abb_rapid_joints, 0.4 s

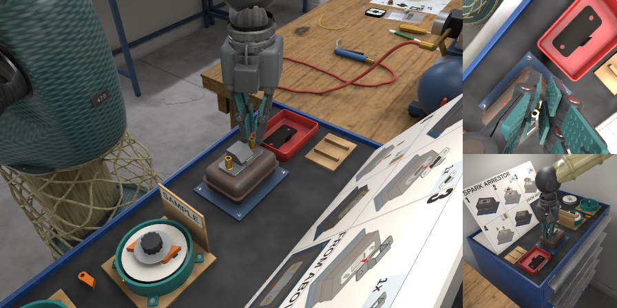R joints 153 17 31 102 -31 -63 113, 699 -107 90, 1 1 -100, 97 24 1, 10. Torso joints 484. Camera 893 -517 438, -38 64 -67, 88 46 -5
MoveAbsJ [152.7,17.4,30.6,102.5,-30.9,-63.3,112.9], vmax, fine, tool0;
g_MoveTo 9.5;
Set_torso [483.9];

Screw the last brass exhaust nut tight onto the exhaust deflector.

MoveAbsJ [155.8,8.0,20.1,100.1,-17.0,-59.6,148.7], vmax, fine, tool0;
g_MoveTo 0.3;
